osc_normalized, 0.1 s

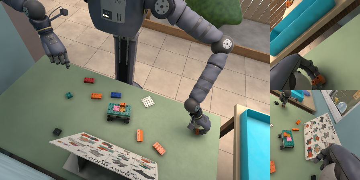R 398 -130 334, 1 0 -100, 57 82 1, 28, tips 15 17 124, 15 76 126, 7 44 74, -10 40 66, -21 39 60. L 366 591 21, 0 0 -100, -5 -100 0, 11, tips 15 -34 124, 23 -60 125, 7 -59 125, -10 -40 64, -21 -39 58. Base. Camera 831 290 883, -58 -11 -81, -29 96 8

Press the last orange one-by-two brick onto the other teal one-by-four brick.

[0.000, 0.000, 0.000, 0.000, 0.000, 0.000, 0.41, 0.000, 0.000, 0.000, 0.000, 0.000, 0.000, 0.000, 0.000, 0.000, 0.000, 0.000, 0.000, 0.000, 0.000, 0.000, 0.001, -0.006, 0.074, 0.000, -0.006, -0.014, 1.00, 0.000, 0.000, 0.000, 0.000, 0.000, 0.000, 0.000, 0.000, 0.000, 0.000, 0.000, -0.011, 0.000, 0.000, 0.000, 0.000, 0.000, 0.000]
